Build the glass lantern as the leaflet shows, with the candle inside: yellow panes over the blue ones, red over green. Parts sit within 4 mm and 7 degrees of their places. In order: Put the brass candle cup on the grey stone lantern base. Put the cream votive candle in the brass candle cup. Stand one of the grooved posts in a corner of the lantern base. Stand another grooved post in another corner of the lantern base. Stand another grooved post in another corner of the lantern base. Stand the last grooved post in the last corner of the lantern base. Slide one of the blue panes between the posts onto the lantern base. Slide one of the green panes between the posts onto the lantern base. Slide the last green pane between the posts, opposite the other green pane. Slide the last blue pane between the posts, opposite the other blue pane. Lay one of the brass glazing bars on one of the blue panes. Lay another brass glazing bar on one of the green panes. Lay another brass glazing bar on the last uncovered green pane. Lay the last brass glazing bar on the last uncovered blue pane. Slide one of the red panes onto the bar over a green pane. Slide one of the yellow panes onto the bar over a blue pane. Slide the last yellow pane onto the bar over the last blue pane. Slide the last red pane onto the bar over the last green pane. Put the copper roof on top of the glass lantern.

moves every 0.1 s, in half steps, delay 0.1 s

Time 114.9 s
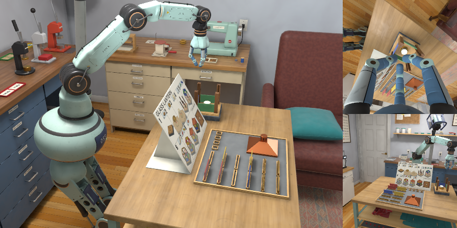C529 R533665684500600500597500477014t500485647i513507646m487508647e455597646

B489476521
B489475522
B488474524
B488472525
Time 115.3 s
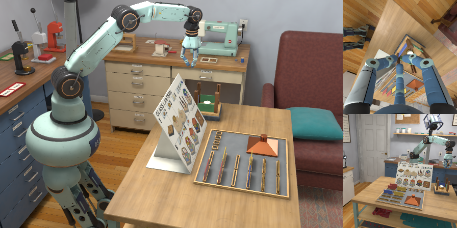C529 R522665683500600500599500483014t500485647i513507646m487508647e446597640

B487471526
B487470526
B486468528
B485467529
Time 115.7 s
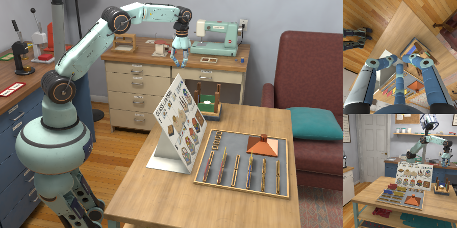C529 R508665681500600500600500491014t500485647i513507646m487508647e437597632

B485467529
B485465530
B485464532
B484464532
